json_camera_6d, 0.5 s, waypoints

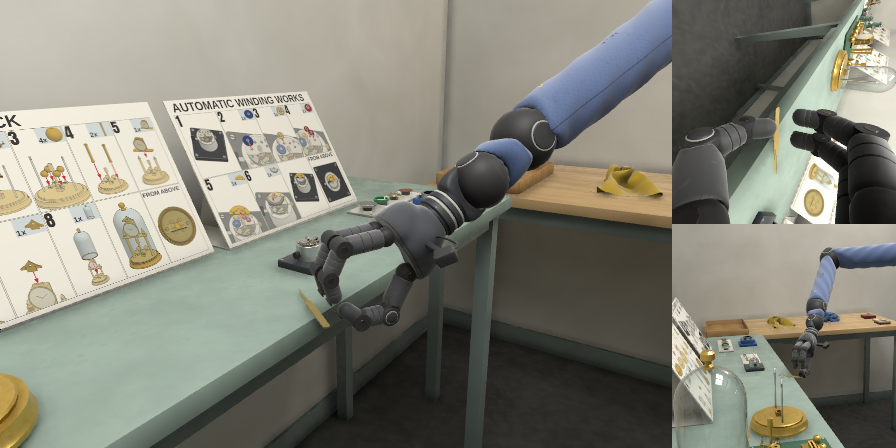R -4 105 668, -77 63 -15, -52 -74 -43, 17, tips 0 -20 159, 15 19 161, -15 19 160. Base. Camera 314, -2 -96 -29
{"arm": {"position": [-0.004, 0.105, 0.668], "rotation": [0.379, 0.254, -0.890, -0.521, -0.737, -0.432], "gripper": 0.017, "thumb": [0.000, -0.020, 0.159], "index": [0.015, 0.019, 0.161], "middle": [-0.015, 0.019, 0.160]}, "base": [0.000, 0.000, 0.000]}

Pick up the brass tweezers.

{"arm": {"position": [0.000, 0.119, 0.677], "rotation": [0.375, 0.255, -0.891, -0.184, -0.922, -0.341], "gripper": 0.017, "thumb": [0.000, -0.020, 0.159], "index": [0.015, 0.019, 0.160], "middle": [-0.015, 0.019, 0.160]}, "base": [0.000, 0.000, 0.000]}
